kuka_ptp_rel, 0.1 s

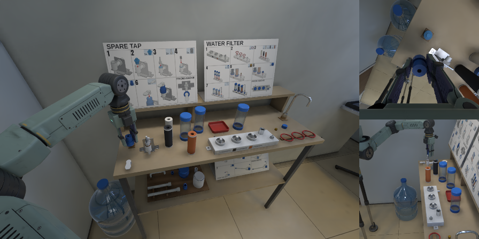R joints -58 104 79 95 75 99 -69, 735 76 100, 0 0 -100, 50 -87 0, 33. Torso joints 569. Base. Camera 241 -22 517, 80 -20 -57, -25 -97 0

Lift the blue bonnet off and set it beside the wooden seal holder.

PTP_REL {A1 -0.30, A2 -1.38, A3 0.85, A4 0.01, A5 1.56, A6 -0.47, A7 7.82}
GRIP(0.9)
